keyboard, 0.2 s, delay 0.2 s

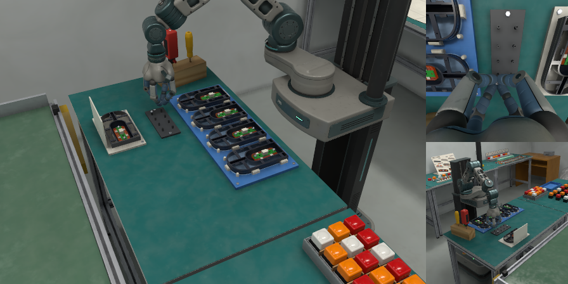R -192 815 1268, 0 100 0, -95 0 32, 6, tips 0 -12 158, 13 0 157, 0 13 157, -13 0 157. Base. Camera 1675, -1 62 78, 100 1 0

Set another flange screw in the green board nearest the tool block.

> d33 r1 w15 x6
